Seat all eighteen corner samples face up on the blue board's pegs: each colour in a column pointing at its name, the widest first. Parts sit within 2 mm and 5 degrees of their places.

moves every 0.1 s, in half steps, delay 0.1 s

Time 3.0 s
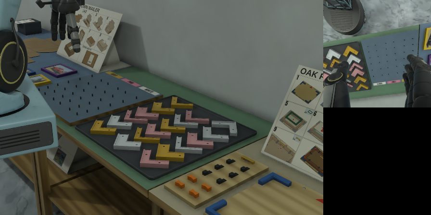C524 R420601637500600500456500590152t500408676i530590678m500590678r470590678e420463544

hold
B500500498
B500500493
B500500486
B500500478
R502500499 B500500470
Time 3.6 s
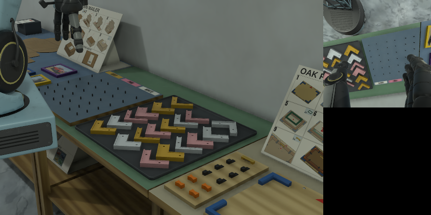C524 R424601636501600500459500591152t500408676i530590678m500590678r470590678e421463543

B500500463
R504500498 B500500456
B500500450
B500500444
B500500438
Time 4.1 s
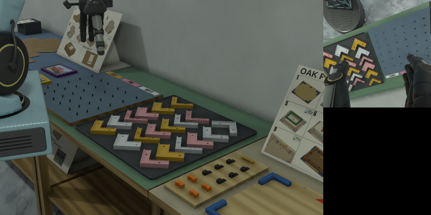C524 R448601630500600500473500596152t500408676i530590678m500590678r470590678e430463539

B500500433
R502498499 B500500428
B500500424
R501500497 B500500421
B500500419
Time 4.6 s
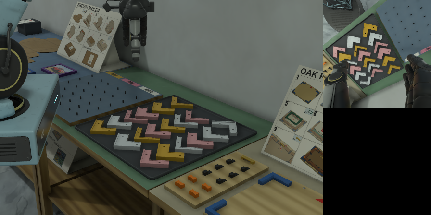C524 R484601611500600500497500600152t500408676i530590678m500590678r470590678e444463527

B500500417
B500500415
B500500414
B500500414
B500500415
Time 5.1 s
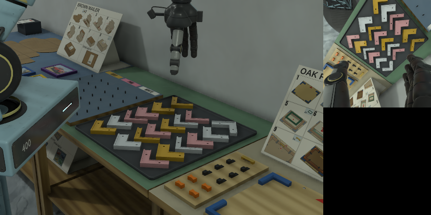C524 R519601577500600500526500596152t500408676i530590678m500590678r470590678e457463510

B500500416
B500500418
B500500421
B500500425
B500500429
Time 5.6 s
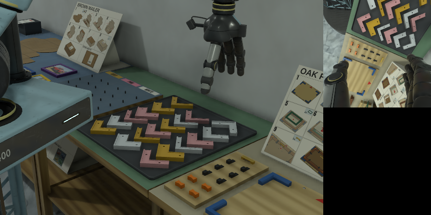C524 R543601537500600500553500585152t500408676i530590678m500590678r470590678e464463489

B500500433
B500500438
B500500443
B500500450
R499498503 B500500456
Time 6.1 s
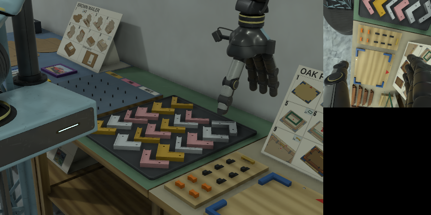C524 R553601502500600500570500571152t500408676i530590678m500590678r470590678e465463472

B500500464
B500500470
B500500478
B500500485
R499500503
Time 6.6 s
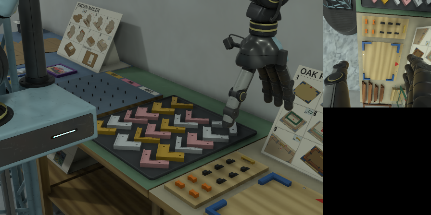C524 R554601484500600500577500563152t500408676i530590678m500590678r470590678e464463463

B494500498
B483500500
B468500500
B455500501
B445500500
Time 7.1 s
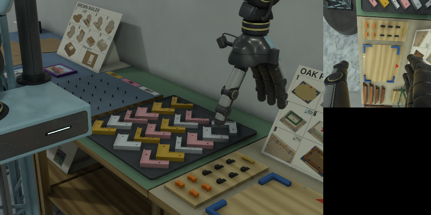C524 R549601489500600500578500563152t500408676i530590678m500590678r470590678e460463467

B438500500
B435500500
B435500500
R500500500 B440500500
B448500500
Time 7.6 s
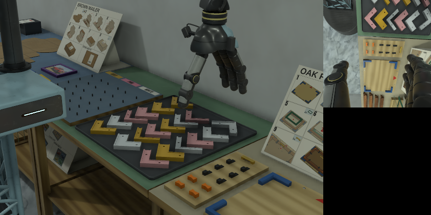C524 R530601514500600500578500563152t500408676i530590678m500590678r470590678e441463491

B460500500
B474500500
hold
B498500504
B501500511
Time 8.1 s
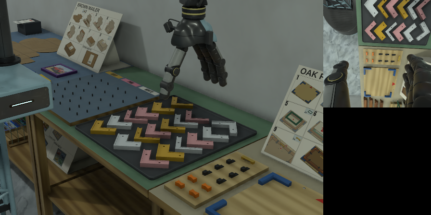C524 R520601525500600499578500563152t500408676i530590678m500590678r470590678e430463505

B500500519
B500500527
R499500503 B500500535
B501500542
B501500549
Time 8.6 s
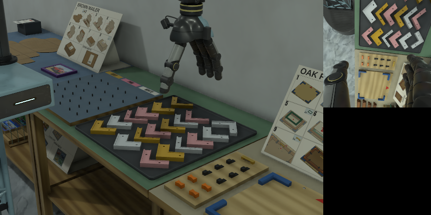C524 R519601540500600500572500569152t500408676i530590678m500590678r470590678e431463510

B500500555
B500500561
R499498503 B500500566
B500500571
B500500575
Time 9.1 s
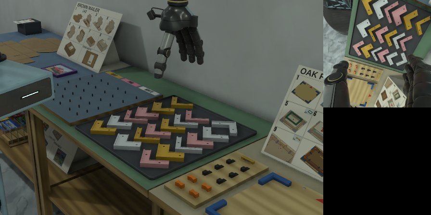C524 R511601573500600500556500583152t500408676i530590678m500590678r470590678e431463524

B500500579
B500500582
B500500584
R498500501 B500500585
B500500585
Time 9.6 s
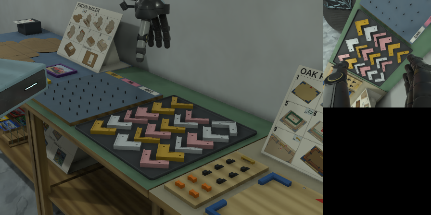C524 R490601614500600500531500595152t500408676i530590678m500590678r470590678e426463545

B500500585
B500500584
B500500583
B500500580
B500500577
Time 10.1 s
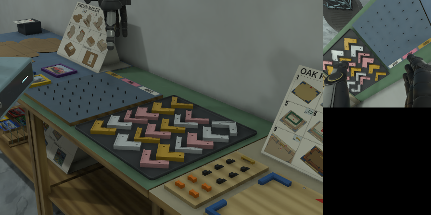C524 R456601649500600500502500600152t500408676i530590678m500590678r470590678e415463564

B500500573
B500500568
R501500497 B500500563
B500500558
B500500552
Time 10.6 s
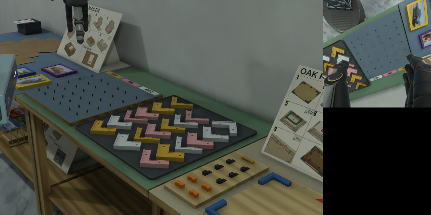C524 R421601669501600500478500597152t500408676i530590678m500590678r470590678e402463577

R502498499 B500500544
B500500537
B500500530
R502500499 B500500523
B500500515
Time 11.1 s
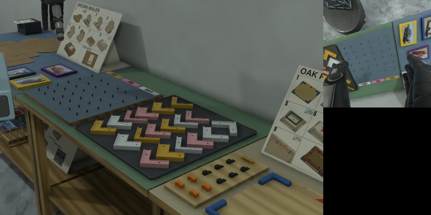C524 R400601676501600500465500593152t500408676i530590678m500590678r470590678e393463583

R504500498
hold
hold
hold
hold
Rr500502499
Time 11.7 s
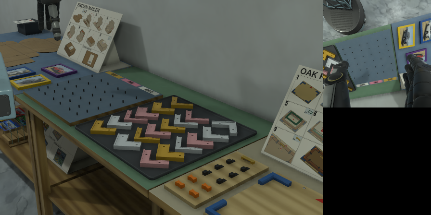C524 R398601677500600500463500593152t500408676i530590678m500590678r470590678e391463584

Rr500510495
Rr500520490
Rr500523487
Rr500523484
Rr500515488
Rr500510492
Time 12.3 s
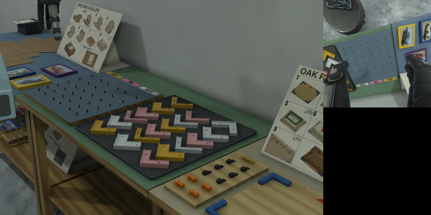C524 R398601677500600500463500593152t500407676i530590678m500590678r470615665e391463584

hold
hold
R510506489500510500500t500503500i500497500m500497500
R525512476500524500500t500507500i500494500m500494500
R549524453500544500500t500509500i500491500m500491500
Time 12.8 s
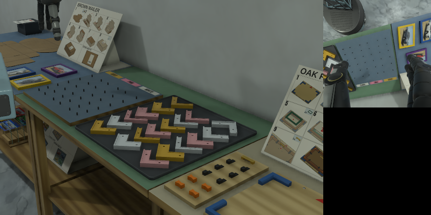C524 R398601676500600500465500594152t500408676i530589678m500589678r470625656e391463584

R572532434500562500500t500510500i500490500m500490500
R593544414498582501500t500510500i500490500m500490500
R606550402498594501500t500508499i500490499m500490499
R615556393497602499500t500507499i500490499m500490499
R618556390499604498500t500506500i500490500m500490500
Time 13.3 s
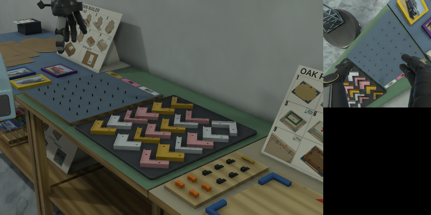C524 R417610659500600499523501597127t500423676i530573678m500573678r470625656e394461579

R619558387499606498500t500506500i500490500m500490500
R621558387499606498500t500508500i500489500m500489500
R621558387497606497500t500509500i500495500m500495500
R620556389497606497500t500509500i500495500m500495500
R620558389497606497500t500509500
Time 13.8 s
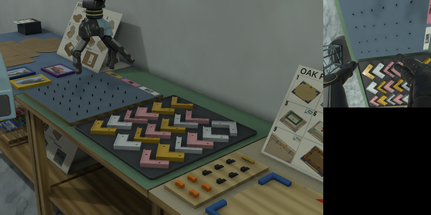C524 R447625631499600499592501539102t500433676i530558678m500558678r470625656e403463579

R622558388498606496500t500498500i500498500m500498500r500499501
R619558387498606496500t500502500i500495500m500495500r500496503e568542525
R619558387498606496500t500501499i500499500m500499500r500499500
R620558389498606496500t500506499r500501499
R620558389498604496500t500503500i500499500m500499500r500502499
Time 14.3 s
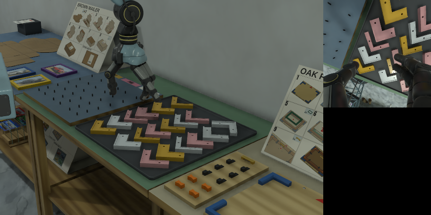C524 R477640602499600498585500448093t500438676i530554678m500554678r470622659e420472584

R616556391498602494500t500506500i500496500m500496500r500497503
R611554395498598494500t500502500i500501500m500501500r500500501
R600548409498588496500r500501499
R586542421498574496500
R560530443498554496500
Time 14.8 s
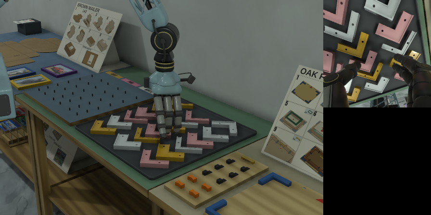C524 R506654575498600497514497401088t500443676i530554678m500554678r470624657e442489586

R539518464498534496500r500502498
R517508484501516497500
hold
R500500500499500498500r500503497
hold
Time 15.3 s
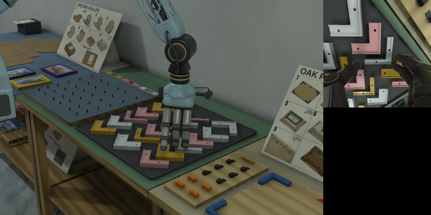C524 R515658566499600498484497401089t500443676i530555678m500555678r470623659e449496586

hold
hold
R504504498
R506510499
R506518499
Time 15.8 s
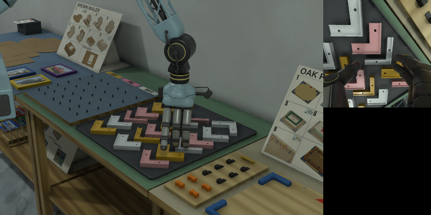C524 R515658567500600497485497401089t500443676i530555678m500555678r470622659e449496586

R504522500
R503518501
R501512502
R500508500
R499506498
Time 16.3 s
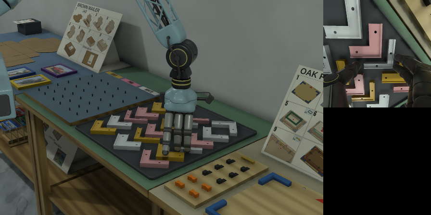C524 R516663567500600497485497401089t500443676i530555678m500555678r470622659e452499587

hold
hold
R500500500
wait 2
R500504500t500504500i500496500m500496500r500502498
R500506500t500502500i500498500m500498500
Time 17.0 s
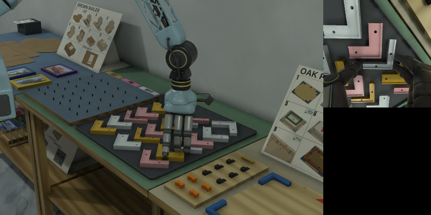C524 R516663567500600497485497401089t500443676i530555678m500555678r470622659e452499587

R500506500t500506500i500496500m500496500r500500499
Rt500503500r500503497
Rt500503500
Rt500507500i500495500m500495500r500502498
R499502498t500511500i500493500m500493500r500497502
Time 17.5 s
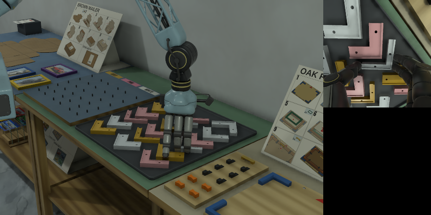C524 R516664567500600498485498401083t500445676i530551678m500551678r470620661e453500586

R499498498r500494505
R499486498r500494504
R496472502498498501500t500507500i500496500m500496500r500496503
R488462507500488500500t500504500i500497500m500496500r500499501
R476460515500476500500t500503500i500498500m500497500r500499500
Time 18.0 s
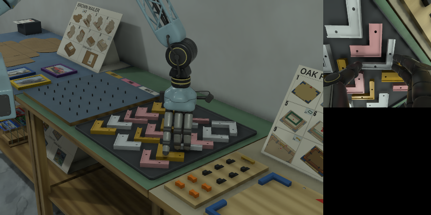C524 R516660567500600497486497401081t500447676i530550678m500551678r470611668e451498586

R454462529500454500500m500498500r500503497
R432466545500432500500r500506496
R409474557500412500500m500497500
R396482562498400501500t500505500i500496500m500496500
R386488569498392501500r500503497
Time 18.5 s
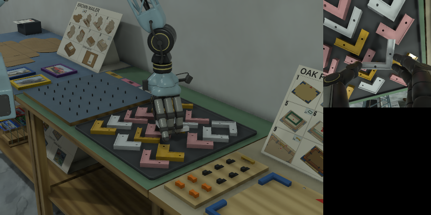C524 R500652577502600498540497408081t500446676i530551678m500551678r470612667e441485583

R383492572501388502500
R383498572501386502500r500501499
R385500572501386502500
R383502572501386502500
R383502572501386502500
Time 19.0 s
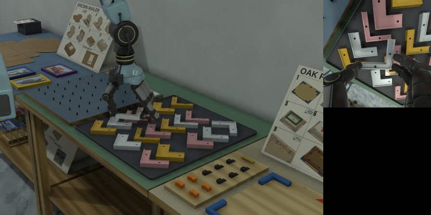C524 R471651595503600499599497484081t500446676i530550678m500551678r470609669e430475580

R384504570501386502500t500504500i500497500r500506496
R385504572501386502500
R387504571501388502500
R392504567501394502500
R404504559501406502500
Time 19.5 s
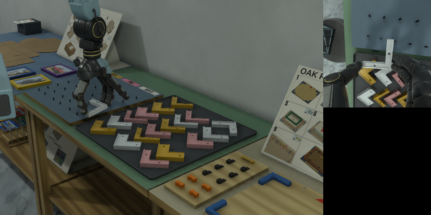C524 R442652613502600502566497575078t500448676i530549678m500549678r470613666e420473584

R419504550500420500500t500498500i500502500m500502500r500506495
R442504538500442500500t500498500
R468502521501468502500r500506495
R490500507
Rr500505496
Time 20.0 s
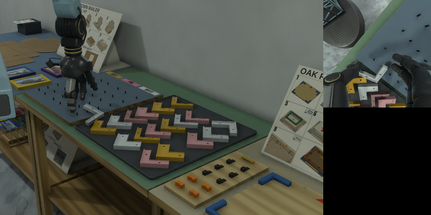C524 R426653623501600503518497598078t500448676i530550678m500550678r470616664e413473590

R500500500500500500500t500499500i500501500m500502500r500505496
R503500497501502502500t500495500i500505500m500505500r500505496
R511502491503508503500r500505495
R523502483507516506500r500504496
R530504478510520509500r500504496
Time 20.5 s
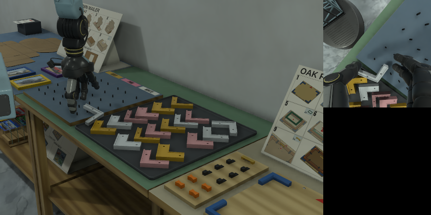C524 R428653622499600504521496598086t500444676i530554678m500554678r470621660e416473588

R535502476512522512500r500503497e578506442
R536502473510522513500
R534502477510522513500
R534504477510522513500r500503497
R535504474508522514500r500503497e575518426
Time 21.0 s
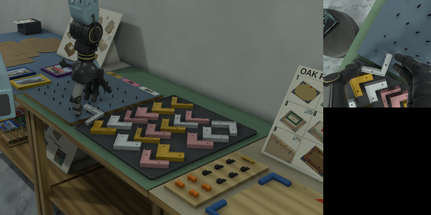C524 R436654617492599513540491591088t500443676i530554678m500554678r470619662e433475575

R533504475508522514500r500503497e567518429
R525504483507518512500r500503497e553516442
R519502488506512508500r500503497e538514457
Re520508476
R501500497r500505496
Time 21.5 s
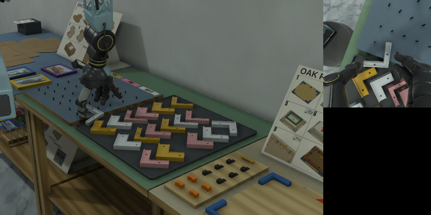C524 R442655612485597520554490584088t500443676i530554678m500554678r470616665e447478561

Rr500506495
Rr500506495
R500500500r500505496
Rr500505496
Rr500504496
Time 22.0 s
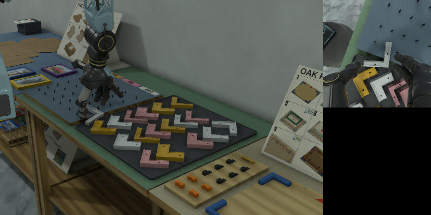C524 R442655612485597521554490584088t500443676i530554678m500554678r470621660e448479559

hold
Rr500503497
R502504499500502500500r500503497
R505508496500506500500
R506514493500510500500
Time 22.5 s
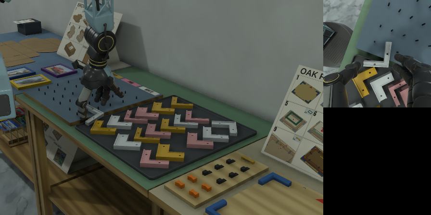C524 R442655612485597521554490583088t500443676i530554678m500554678r470621661e449479559

R504518494499508498500r500503497
R499520498499506498500
R497522503r500503497
R497520503r500503497
R499516503r500503497
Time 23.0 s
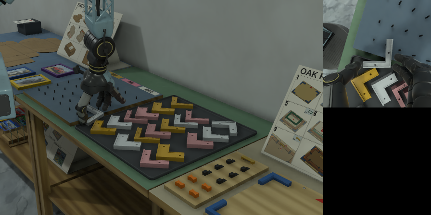C524 R443660611487597521559490580088t500443676i530554678m500554678r470619662e451482562

R499510503r500503497
R498506501r500503497
hold
Rr500505496
R500500500
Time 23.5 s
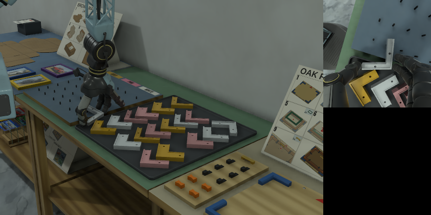C524 R442662612487597521559490580088t500443676i530554678m500554678r470616665e453485563

Rr500506495
Rr500505496
Rt500502500i500498500m500498500r500504496
R500502500t500501500i500500499m500500499r500503497
R500504500t500504500i500497500m500497500r500500499
